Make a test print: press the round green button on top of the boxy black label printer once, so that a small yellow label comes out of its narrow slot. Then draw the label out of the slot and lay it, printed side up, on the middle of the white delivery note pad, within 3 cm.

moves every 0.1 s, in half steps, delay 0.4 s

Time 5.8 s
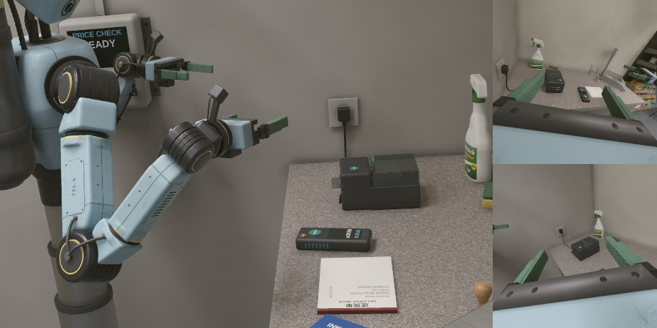C520 R492605591559507581581495442110e406652554 L457603703588508453454490412110e361656727

hold
R509508513494502501500
R524520529488504504484
R538532548481506507500
R550542563473506509483
R557548571469508511500
R560550574469508511483
R559552575466510512500e589480495
R560552574466510512482
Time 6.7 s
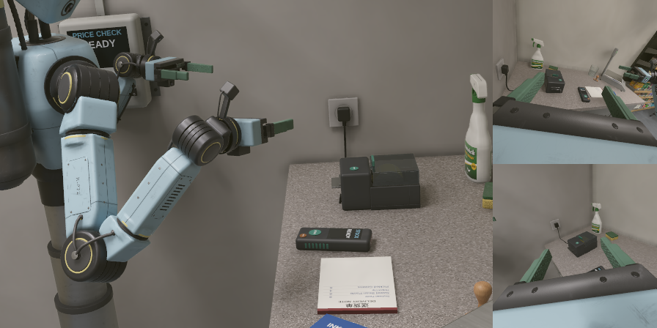C520 R498610599561518578579492440087e409651552 L457603703588508453454490412110e361656727

R561552572466510512500
R559552571466510512483
R559550571468510510500e607474544
R562550570468510510483e600480563
R560550569468510513500e592482579
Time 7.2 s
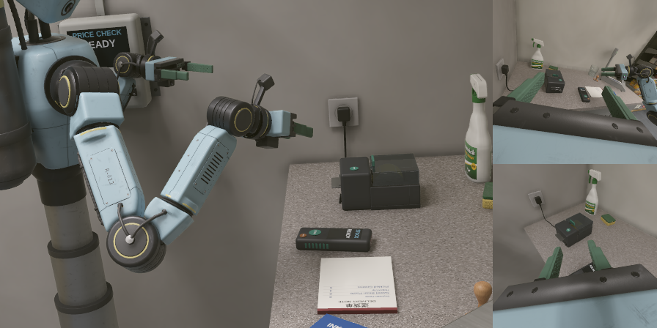C520 R514624619562546563576482438047e430645548 L457603703588508453454490412110e361656727

R560548569468510513482e581484592
R559550571468508513500e571486602
R558550570469508511500e561482602
R552554568472508511500e555466585
R549558564475506510500e553452569
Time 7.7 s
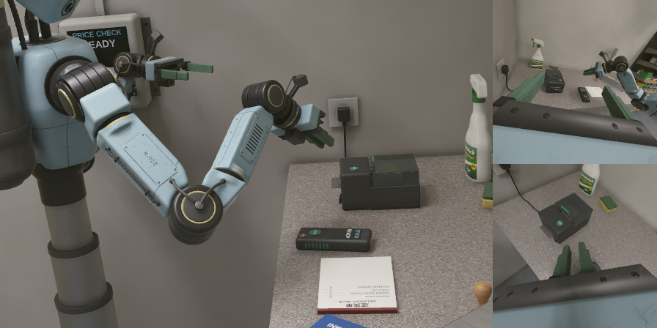C520 R530637639561568541574471439009e457639562 L457603703588508453454490412110e361656727

R543554551481506507500e544454554
R531544536488504504500e530468543
R517528522493502503500e514482526
hold
R501502503
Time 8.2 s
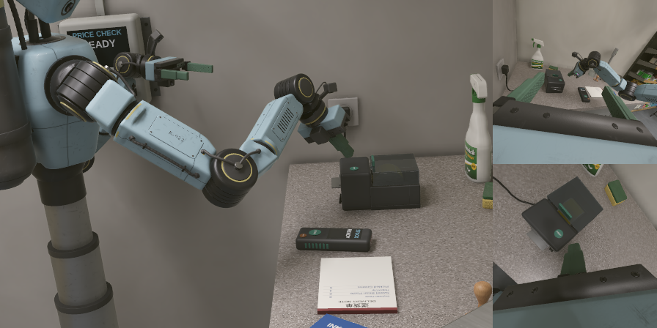C520 R544651657556581517573462444000e474631585 L457603703588508453454490412110e361656727

hold
hold
R500500500
R500500504
R506506520e508488514
R509512534e513482525
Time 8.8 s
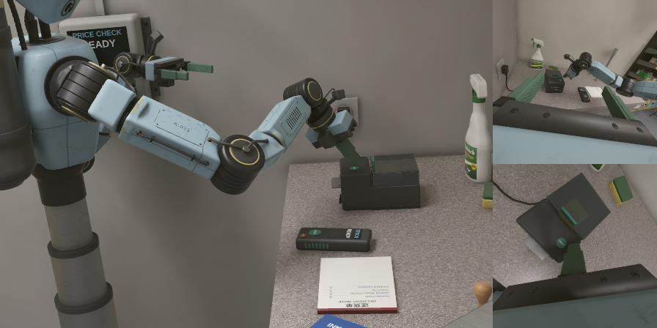C520 R547656661555583513573460444000e478627592 L457603703588508453454490412110e361656727

R508518529e509486520
R502524515e504494509
R500524504e502498501
R499522502e501498498
R500514500
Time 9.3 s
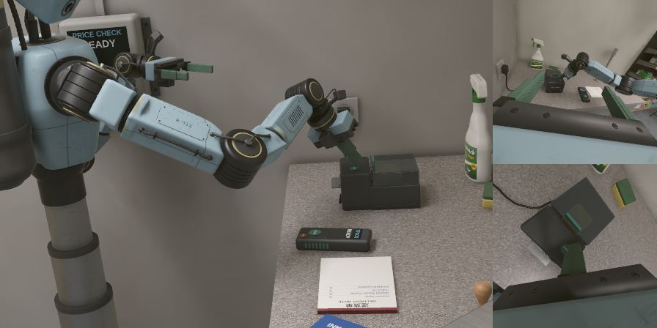C520 R548657665555583512573460444000e479625595 L457603703588508453454490412110e361656727

hold
hold
hold
R500516500
R502518501
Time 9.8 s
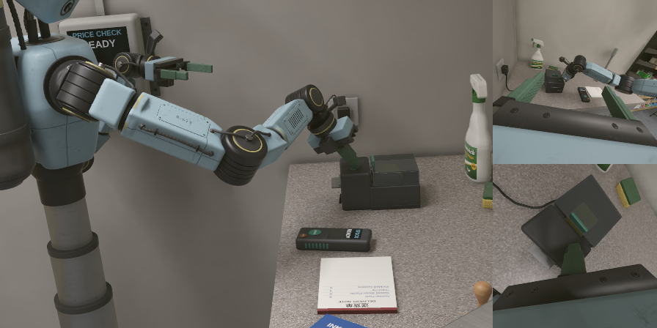C520 R548662667555582513573460444000e480623595 L457603703588507453454490412110e361656727

R502520501
hold
hold
R502524501
R502526501
R502528501
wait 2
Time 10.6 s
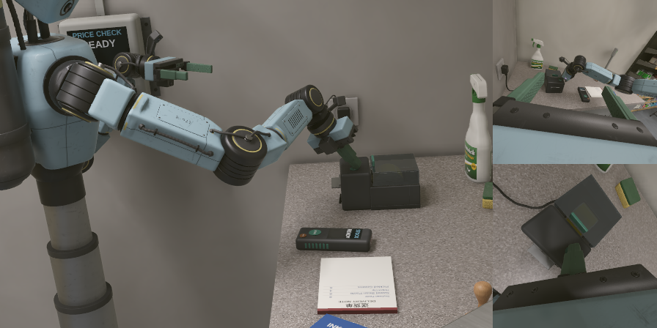C520 R548662667555582513573460444000e480623595 L456603703588507453454490412110e361656727

R496504502494498498500
R490484505488496493500e507488500
R474476512482494487500e511480498
R459480516478492479500e511480502
R455492519474490477500e511480509
R456502522474490477522e511478516
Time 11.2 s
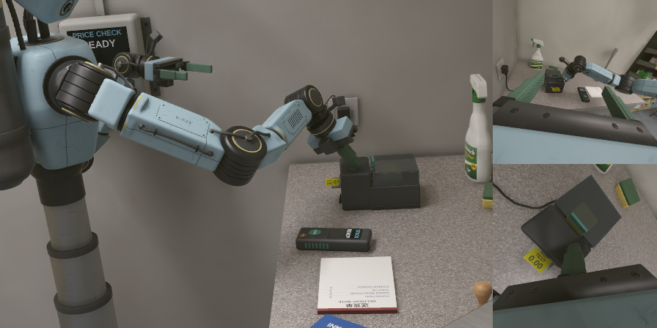C520 R548662667556582513572459444000e480623595 L456603703588507453454490412110e361656727

R458510518474490477500e509480523
R458516518473490476536e508478531
R462526516473492476500e512466541
R467534515474492477500e512460552
R475544510473492478500e504468557
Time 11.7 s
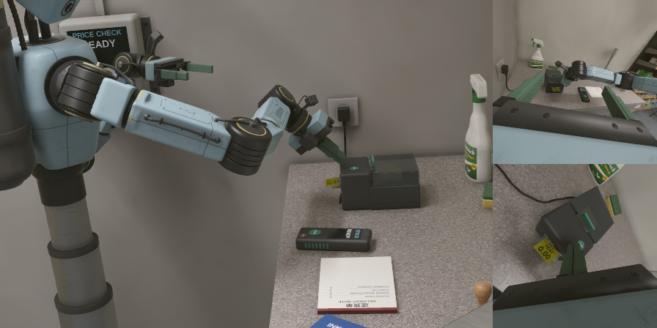C520 R538658671570571501566435461008e483618597 L457603703588508453454490412110e361656727

R479550508475492479500e495482561
R482542505480492483500e491494551
R488528504487494487500e492500535
R494516501e495502518
hold
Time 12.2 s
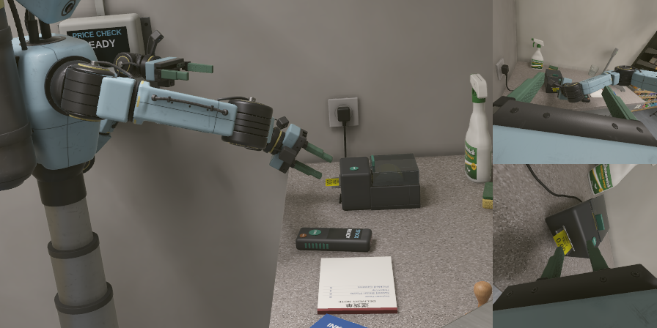C520 R529666675585552492550415485044e485610609 L457603703588508453454490412110e361656727

hold
hold
R510500499
R522500499e502488504
R527498498e503486507
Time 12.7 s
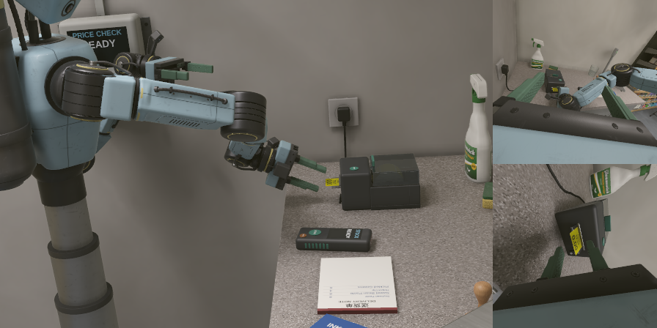C520 R527672676590542491542409496044e483609617 L457603703588508453454490412110e361656727

R524498499e502486511
R514500500
hold
R500500500
R500500500500500500460
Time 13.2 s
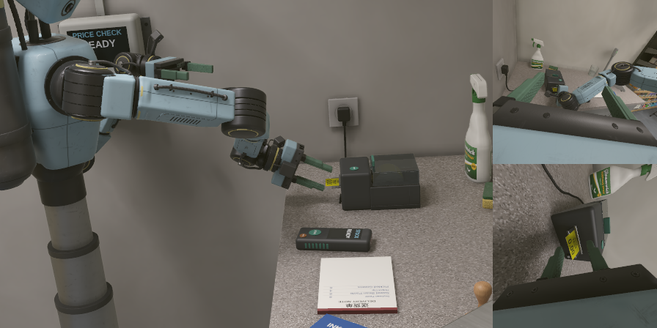C520 R531672676590542491542409496044e484608618 L457603703588508453454490412110e361656727

R500500500500500500460
R500500500500500500460
R500500500500500500472
hold
hold
hold
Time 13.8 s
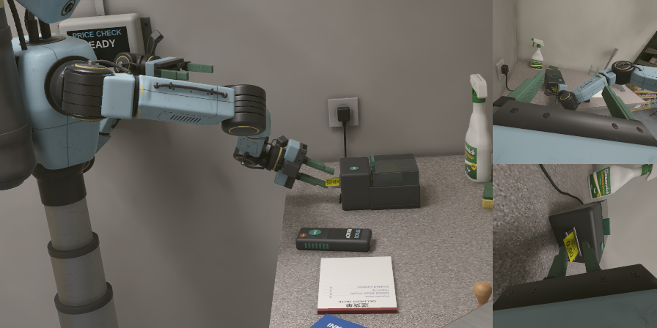C520 R532672676590542491542409496021e484606618 L457603703588508453454490412110e361656727

hold
R479492499e503486502
R462480493500502504500e509468501
R464468470502506508500
R476468440505510515500
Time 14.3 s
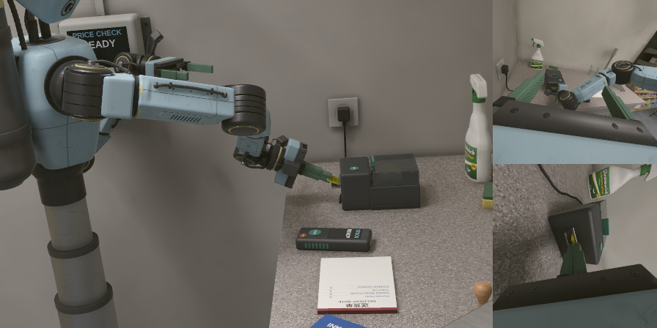C520 R532671676590542491542409496000e484606618 L457603703588508453454490412110e361656727

R487474412506512520500
R495482395507512526500
R503490391506512528500
R506496390506512528500
R509502389506512528500
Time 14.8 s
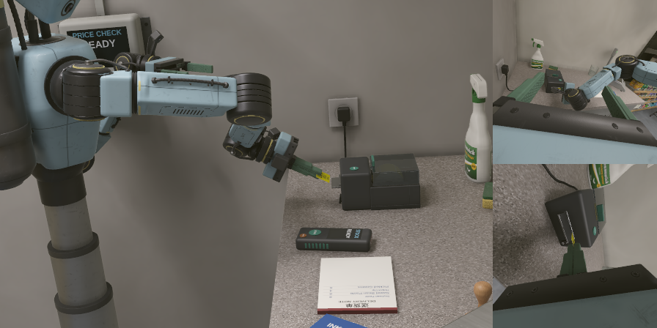C520 R525665667586549488548413492000e487599613 L457603704588507453454490412110e361656727

R510502388506512528500
R510504388506512525500
R509506389506512520500
R510506390504510517500
R510508390503510514500
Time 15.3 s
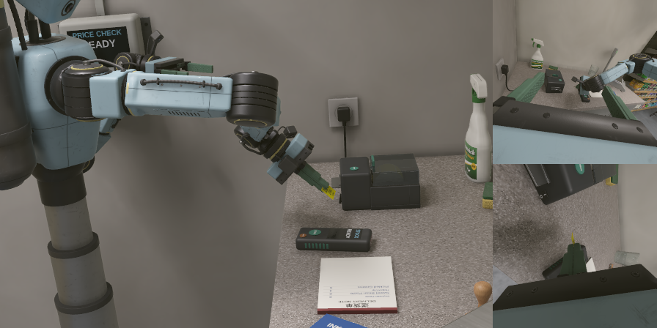C520 R526664638569570483567429481000e489592583 L457603703588508453454490412110e361656727

R510510390502510511500
R509510389504510509500
R509510389503510507500
R509512392500510504500
R507512403501508503500
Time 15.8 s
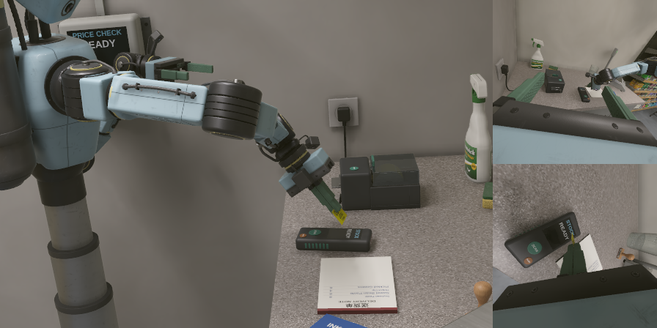C520 R529666608555581480576442471000e480588556 L457603703588508453454490412110e361656727

R508512417501508503500
R505516437
R505520456500504500500
R504528472
R502536482
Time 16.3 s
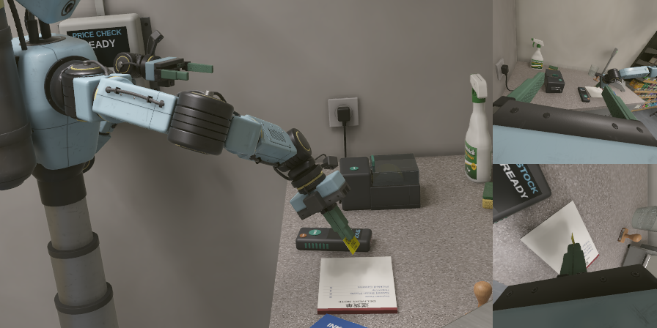C520 R532669580548585477576447464000e467588539 L457603703588508453454490412110e361656727

R499538490
R500536493
R500522496
hold
hold
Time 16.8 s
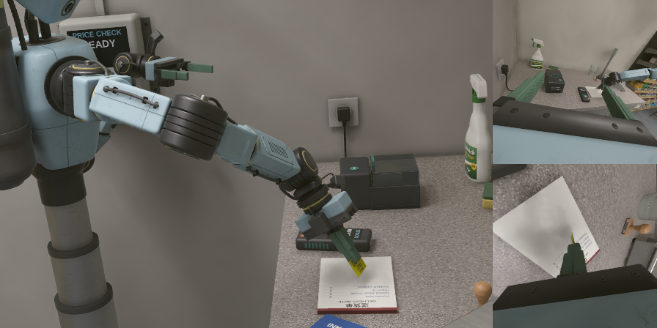C520 R533676570547585476576447462000e464588536 L457603703588508453454490412110e361656727

hold
hold
R500500500500500500540
hold
hold
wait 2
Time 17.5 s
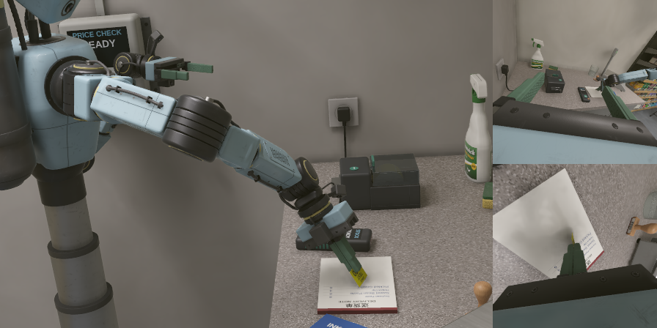C520 R533680569547585476576447462000e465589537 L457603703588508453454490412110e361656727

hold
R493498503
R485496509
R478486512
R479474510
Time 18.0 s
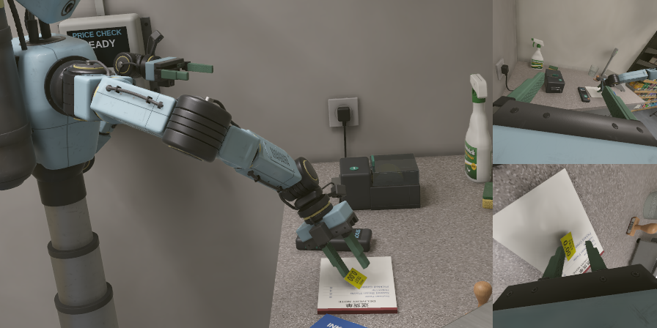C520 R533680570548585476576447462040e465589537 L457603703588508453454490412110e361656727

R482456510500500500521
R481436512
R480432513500500500536
R481440512
R487462506
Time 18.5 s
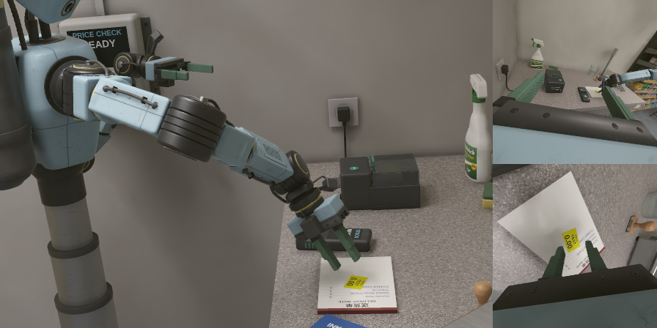C520 R529677572548585476576447462040e463588535 L457603703588508453454490412110e361656727

R494484501
hold
hold
hold
hold
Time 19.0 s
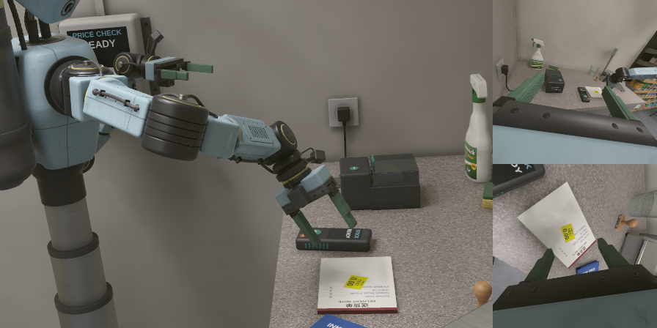C520 R524661574548585476576447462083e457586530 L457603703588508453454490412110e361656727

hold
hold
hold
hold
hold
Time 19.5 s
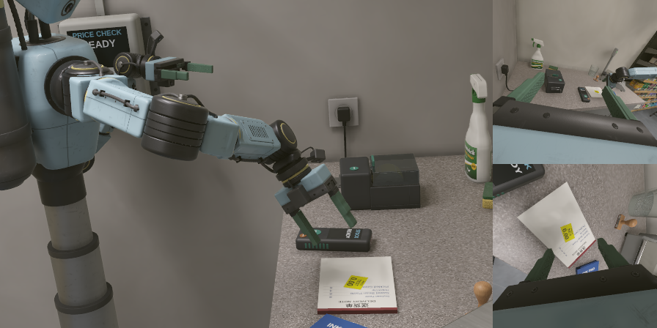C520 R524661574548585476576447462083e457586530 L457603703588508453454490412110e361656727

hold
hold
hold
hold
hold
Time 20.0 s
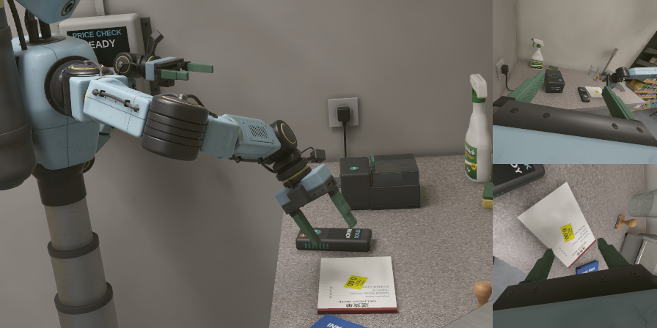C520 R524661574548585476576447462083e457586530 L457603703588508453454490412110e361656727

done
